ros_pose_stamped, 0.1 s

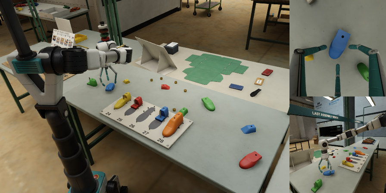R 623 -92 48, -1 0 -100, 7 100 0, 88, tips 0 -50 199, 44 25 199, -43 25 200. Base. Camera -852 -715 954, 80 19 -57, 16 -98 -10
pose: {position: {x: 0.6231, y: -0.0920, z: 0.0484}, orientation: {x: -0.033, y: -0.999, z: 0.002, w: 0.003}}
gripper: {position: 0.0876}
thumb: {thumb_x: 0.0000, thumb_y: -0.0501, thumb_z: 0.1991}
index: {index_x: 0.0436, index_y: 0.0250, index_z: 0.1995}
middle: {middle_x: -0.0435, middle_y: 0.0253, middle_z: 0.1996}
base: {forward: 0.0000, left: 0.0000, turn_left: 0.000}

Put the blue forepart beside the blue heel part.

pose: {position: {x: 0.6212, y: -0.0924, z: 0.0480}, orientation: {x: -0.033, y: -0.999, z: 0.002, w: 0.003}}
gripper: {position: 0.0881}
thumb: {thumb_x: 0.0000, thumb_y: -0.0503, thumb_z: 0.1991}
index: {index_x: 0.0437, index_y: 0.0256, index_z: 0.1995}
middle: {middle_x: -0.0437, middle_y: 0.0255, middle_z: 0.1996}
base: {forward: 0.0001, left: 0.0000, turn_left: 0.000}
